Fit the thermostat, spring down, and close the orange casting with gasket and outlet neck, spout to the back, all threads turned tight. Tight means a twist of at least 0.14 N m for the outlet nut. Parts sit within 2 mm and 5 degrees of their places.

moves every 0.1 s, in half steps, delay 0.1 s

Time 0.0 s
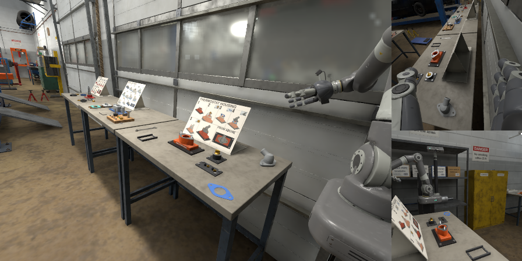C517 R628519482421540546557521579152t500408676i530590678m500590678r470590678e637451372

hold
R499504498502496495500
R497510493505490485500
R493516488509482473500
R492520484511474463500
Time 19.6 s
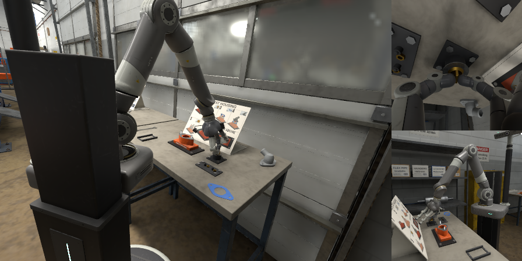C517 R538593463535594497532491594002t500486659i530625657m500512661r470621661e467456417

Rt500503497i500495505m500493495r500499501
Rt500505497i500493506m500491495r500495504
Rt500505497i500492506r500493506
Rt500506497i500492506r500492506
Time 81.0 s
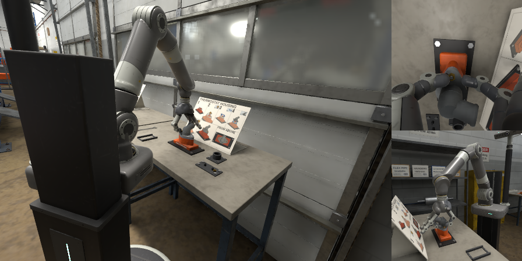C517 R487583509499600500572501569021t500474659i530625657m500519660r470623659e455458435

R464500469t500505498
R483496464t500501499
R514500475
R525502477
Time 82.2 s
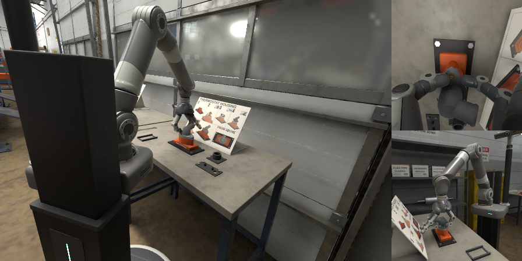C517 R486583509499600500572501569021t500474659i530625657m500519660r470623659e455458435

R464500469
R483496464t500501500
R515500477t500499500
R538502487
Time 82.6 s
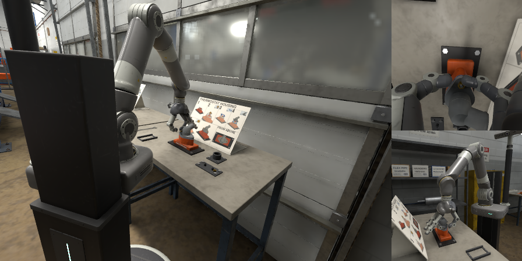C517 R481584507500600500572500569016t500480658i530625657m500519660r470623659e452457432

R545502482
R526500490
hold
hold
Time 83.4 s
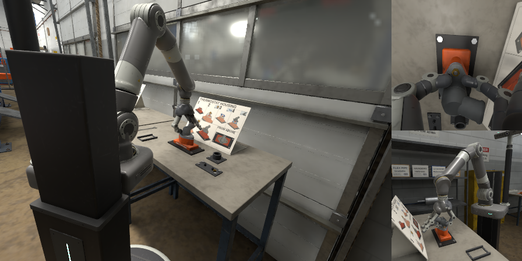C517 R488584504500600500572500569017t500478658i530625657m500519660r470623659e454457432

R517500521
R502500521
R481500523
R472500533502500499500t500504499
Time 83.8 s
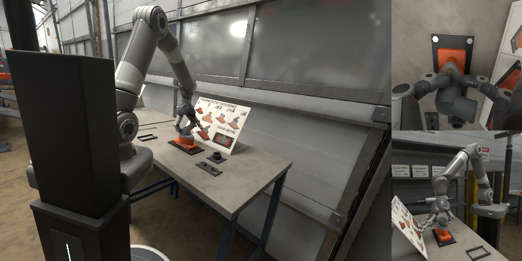C517 R490584507499600500572501569020t500476658i530625657m500519660r470623659e456458434

R472502539
R471504507t500507499
R464500469t500504499
R483496464t500501500
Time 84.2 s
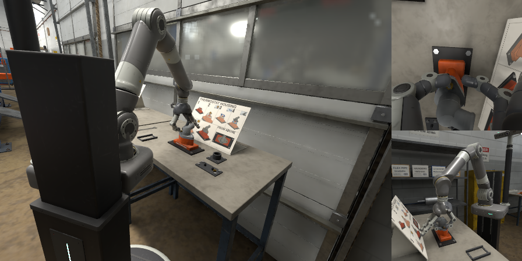C517 R484584511500600500572500569017t500478658i530625657m500519660r470623659e454458435

R514500475t500499500
R525504477
R528502467
R534500493m500498499
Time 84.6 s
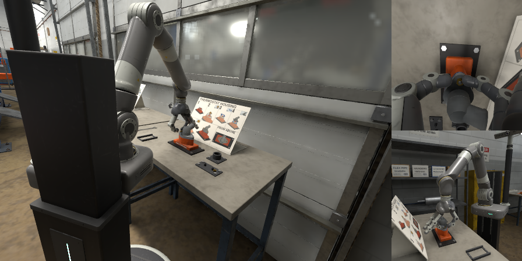C517 R484584506500600501572499570019t500479658i530625657m500521661r470623659e452456431

R539502528e529516525
R517502536
R487500527
R472500533
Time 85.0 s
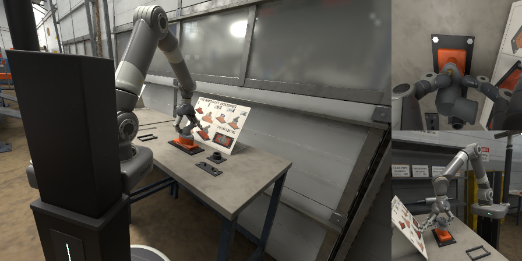C517 R490584507499600500572501569021t500475659i530625657m500519660r470623659e456458433

R472502539t500505498
R471504507t500506498
R462500470t500505498
R483496462t500501500
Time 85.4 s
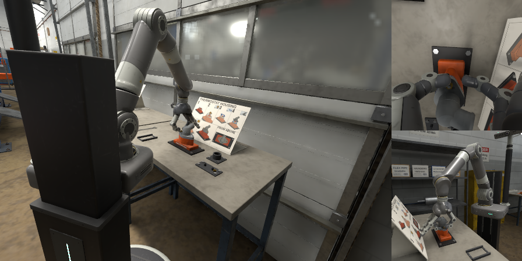C517 R484584511500600500572500569018t500478658i530625657m500519660r470623659e455458435

R514498475
R528502478
R530502467t500499500
R534500493
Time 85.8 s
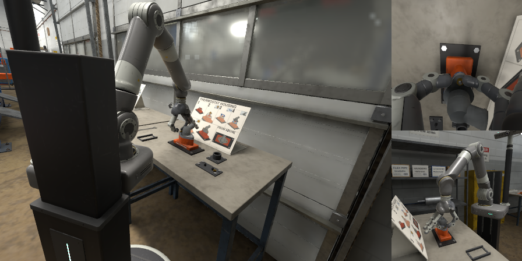C517 R484584506500600501572500570019t500479658i530625657m500521660r470623659e453456431

R537502528m500497499
R515502537m500499500
R487500527
R472498533t500504499
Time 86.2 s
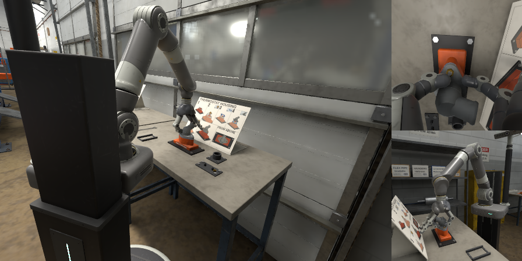C517 R490584507499600500572501569021t500475659i530625657m500519660r470623659e456458433

R472500539
R472504507t500507498
R464500469t500504499
R483496462t500501500
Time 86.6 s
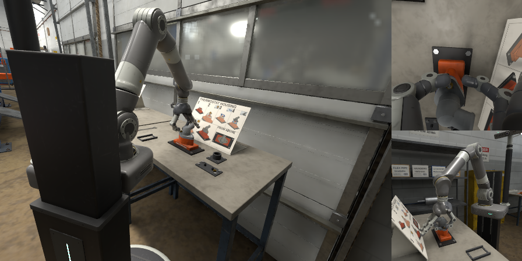C517 R484584511500600500572500569018t500478658i530625657m500519660r470623659e454458435

R514498475
R528502478t500499500
R531502469
R534500493
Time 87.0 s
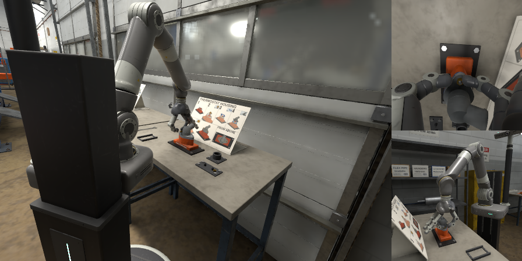C517 R484584506500600501572500570019t500479658i530625657m500521661r470623659e453456431

R537502528
R515504537
R485500527
R472498533t500504499
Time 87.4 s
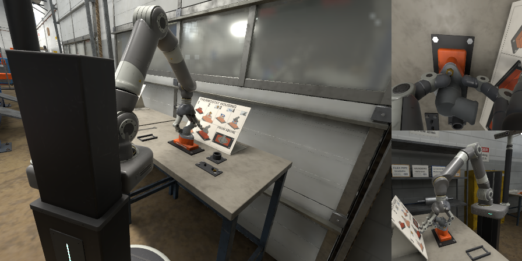C517 R490584507499600500572501569021t500475659i530625657m500520660r470623659e456458434

R472500537
R470502505t500507498
R464500469t500504498
R483496464t500501500
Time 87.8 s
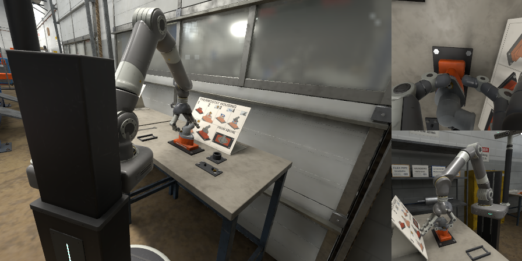C517 R484584511500600500572500569018t500478658i530625657m500519660r470623659e454458435

R517500478t500499500
R539502489
R545502482
R526500490
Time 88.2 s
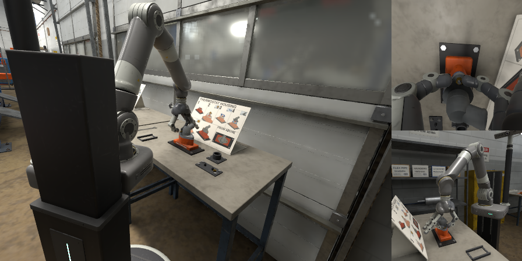C517 R485584506500600500572500569017t500479658i530625657m500520660r470623659e453457432

hold
R501500502
hold
hold
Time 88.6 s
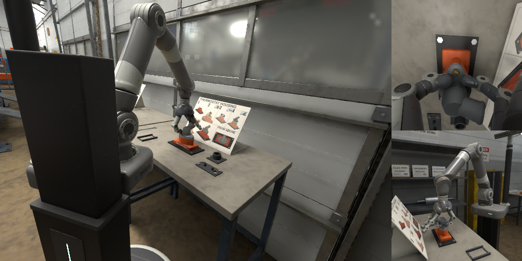C517 R488584505500600500572500569018t500478658i530625657m500519660r470623659e454457432

hold
R511500511
R517500521
R502502521
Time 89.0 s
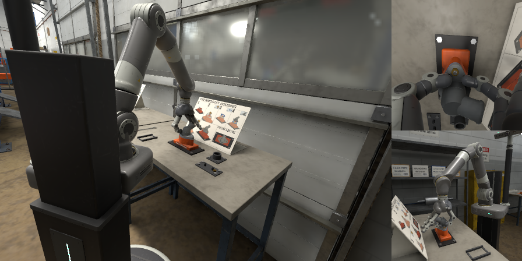C517 R489584505500600500572500569018t500478658i530625657m500519660r470623659e455457432

R482500524t500503499
R473500534t500506498
R477502535t500507497
R472504505t500508498
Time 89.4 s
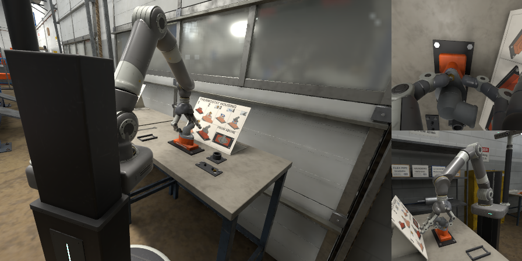C517 R486583510499600500572500569022t500474659i530625657m500519660r470623659e455458435

R462500470t500504499
R481496462t500501500
R516498476t500499500
R537502490
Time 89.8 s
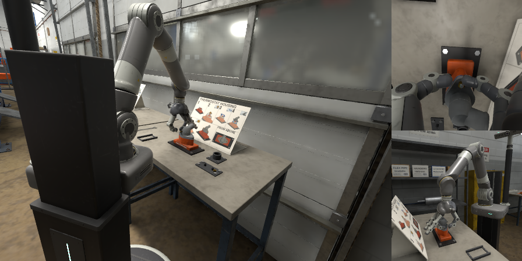C517 R481584507500600501572499569016t500480658i530625657m500519660r470623659e452456432

R545502489t500499500
R537500502t500499500
R526500518
R504500520
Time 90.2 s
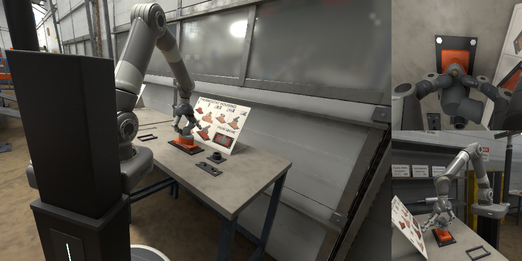C517 R489584505500600500572500569018t500478658i530625657m500520660r470623659e455457433

R481500523
R471500535t500505498
R467500543t500507498
R467504509t500508497
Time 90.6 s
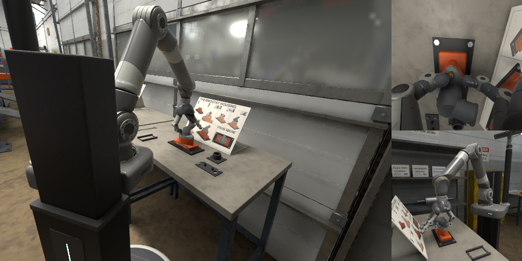C517 R487583509499600500572500569022t500474659i530625657m500519660r470623659e455458435

R464500469t500505498
R485496463t500501500
R515498479t500499501
R535502491
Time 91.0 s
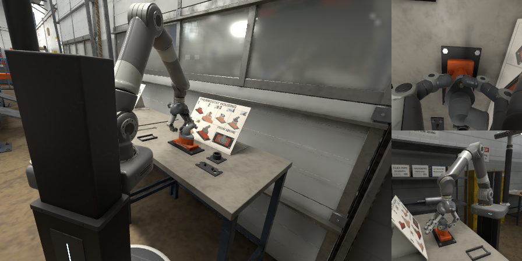C517 R481584507500600501572499569016t500480657i530625657m500519660r470623659e452456432

R547502488
R556500491t500499500m500504501
R559500498m500506502
R516498513m500503501
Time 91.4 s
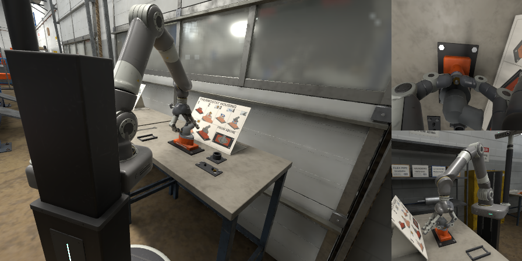C517 R487584507500600500572500570015t500479658i530625657m500517659r470623659e454457433

R479500523m500501500
R468500534t500504498m500499500
R461500543t500504498
R440500528t500505498
